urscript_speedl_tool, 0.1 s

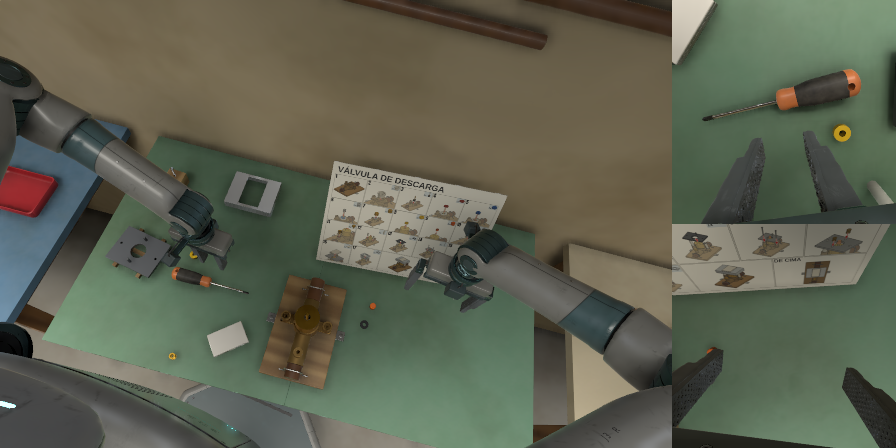R 327 888 268, 0 100 0, 93 0 -37, 128. L -214 964 364, 0 100 0, -94 0 34, 42. Base. Camera 1037, 9 89 45, 100 -10 0

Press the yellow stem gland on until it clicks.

speedl(in_tool([-0.002, -0.005, -0.003, 0.00, 0.00, 0.00]), a=5) # right
rq_move(0) # right
speedl(in_tool([-0.043, 0.149, 0.058, 0.01, 0.03, -0.37]), a=5) # left
rq_move(171) # left
set_base([0.000, 0.000, 0.00])
